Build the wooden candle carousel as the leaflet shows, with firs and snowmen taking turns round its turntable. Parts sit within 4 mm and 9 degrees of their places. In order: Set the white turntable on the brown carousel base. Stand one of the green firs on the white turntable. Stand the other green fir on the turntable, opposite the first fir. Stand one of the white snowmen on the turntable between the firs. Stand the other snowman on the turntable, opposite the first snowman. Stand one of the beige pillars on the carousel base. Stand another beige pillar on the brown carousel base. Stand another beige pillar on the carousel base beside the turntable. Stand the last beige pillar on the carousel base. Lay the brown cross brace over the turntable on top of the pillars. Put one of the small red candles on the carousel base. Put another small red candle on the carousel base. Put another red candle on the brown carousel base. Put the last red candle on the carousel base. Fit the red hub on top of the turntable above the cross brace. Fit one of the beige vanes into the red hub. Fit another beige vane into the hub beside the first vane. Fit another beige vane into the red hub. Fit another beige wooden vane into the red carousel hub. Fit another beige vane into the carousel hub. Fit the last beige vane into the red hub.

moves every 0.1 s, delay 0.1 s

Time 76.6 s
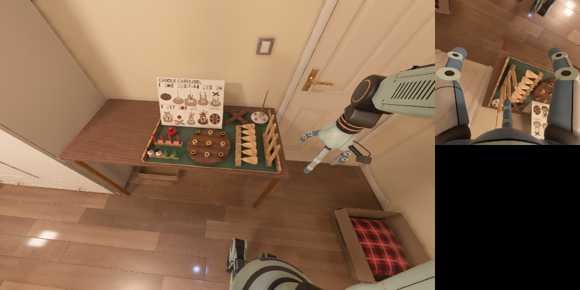C554 R586610317500600500403500525142t500418647i571541647m429541647e557509245

hold
B502502501
B508506504
B517512507
B525519510
B532525513
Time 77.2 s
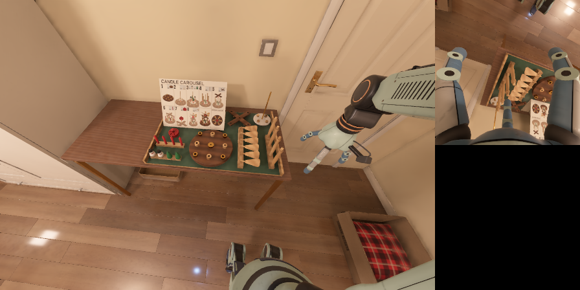C554 R586610317499600500403499525142t500418647i571541647m429541647e557509245

B537529516
B541532518
B544534519
B545535519
B545535520
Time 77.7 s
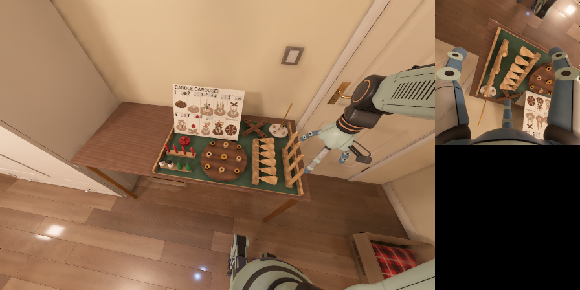C554 R586610317500600500403500525142t500418647i571541647m429541647e558509242

B543534519
B540531517
B535526515
B529522513
B521517509
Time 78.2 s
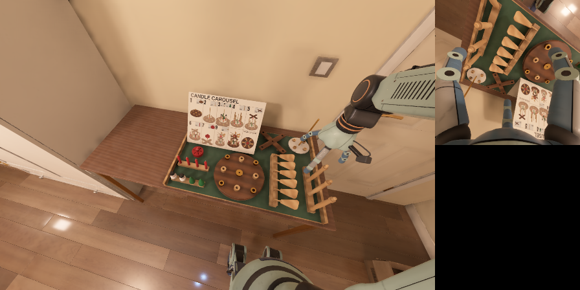C554 R586610316500600500403500525142t500418647i571541647m429541647e557509244

B513511506
B506504503
hold
hold
hold
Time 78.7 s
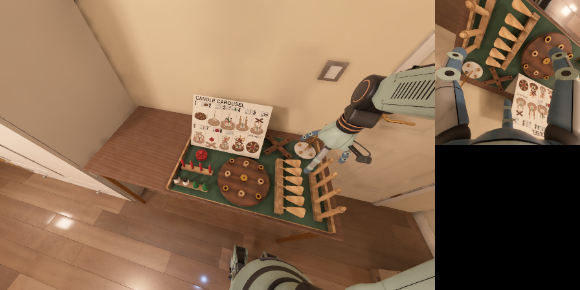C554 R586610317500600500403500525142t500418647i571541647m429541647e557509245

hold
hold
hold
hold
hold
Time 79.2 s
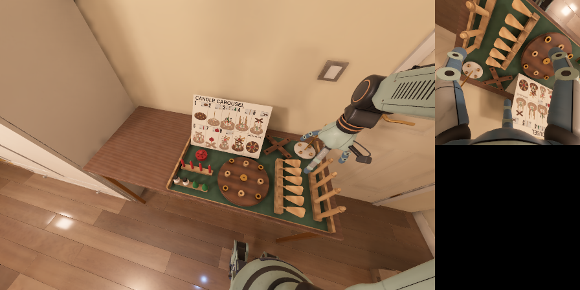C554 R586610317500600500403500525142t500418647i571541647m429541647e557509245

R504500505500502500500
R509499511500505500500t500505500i495497500m505497500
R516499521500509500500t500512500i490494500m510494500
R523499530500513500500i490494500m510494500
R530499538500517500500t500510499i491495499m509495499
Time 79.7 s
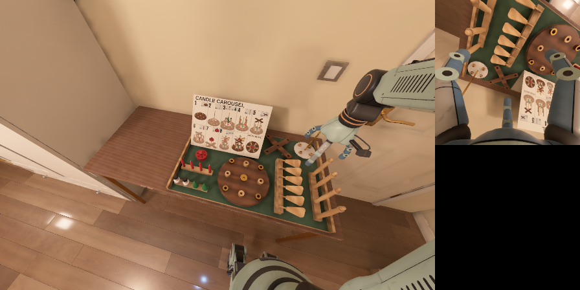C554 R592610323499600500406500535131t500426647i563537647m437537647e560511250

R534498543500520499500t500506500i491495500m509495500
R535498545501520499500t500505500i490495500m510495500
R536499545501520500500t500505500i490494500m510494500
R535499544501520500500t500507500i490494500m510494500
R535500544501520499500t500508500i490494500m510494500
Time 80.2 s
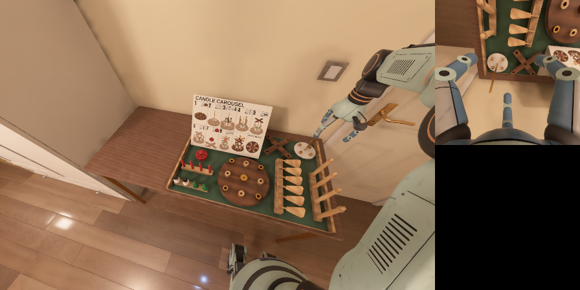C554 R610609347499600499426500567102t500437647i549529647m451529647e572524270

R534506543501520499500t500508500i490494500m510494500
R531513541501520499500t500508500i490494500m510494500
R524520532501517499500t500508500i490494500m510494500
R516523520501512500500t500509500i489494500m511494500
R508520510501507500500t500511500i489494500m511494500
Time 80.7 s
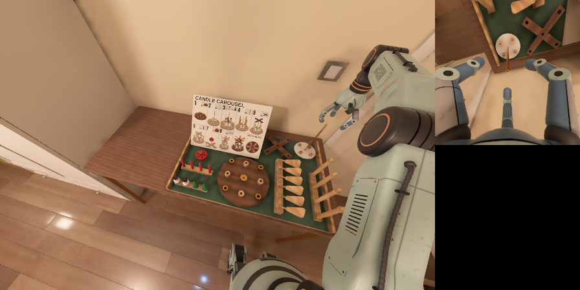C554 R627616368500600499454500589069t500451647i534519647m466519647e586556291

R502516503t500512500i489494500m511494500
R500508501t500512500i491495500m509495500
Rt500512500i495497500m505497500
R500500500t500512500i496498500m504498500
Rt500504500i498499499m502499499
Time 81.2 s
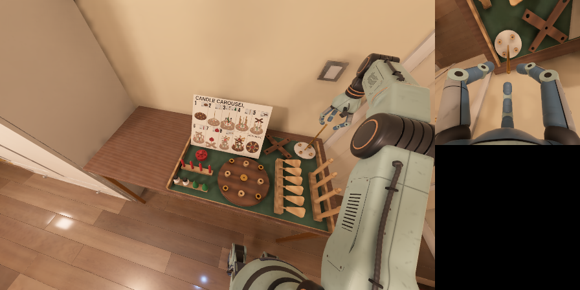C554 R627620369500600500456500590039t500469647i522513647m478513647e587558292

Rt500508497i488493495m512493495
Rt500505500i499500500m501500500
Rt500509497i491494496m509494496
Rt500516494i484490491m516490491
R500501500t500499501i504502502m496502502
